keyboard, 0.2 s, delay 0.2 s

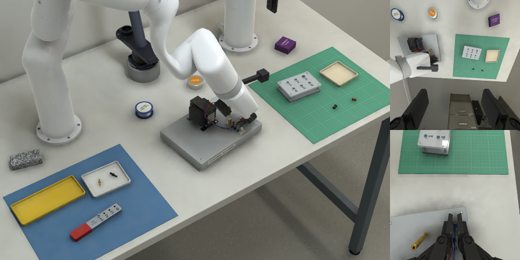R 135 1215 1297, 39 88 26, 56 0 -83, 8. L 222 913 1393, 0 100 0, 79 0 61, 89. Camera 1281, -1 70 71, 100 1 0

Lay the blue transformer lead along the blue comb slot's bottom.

R> a1 s1 x8
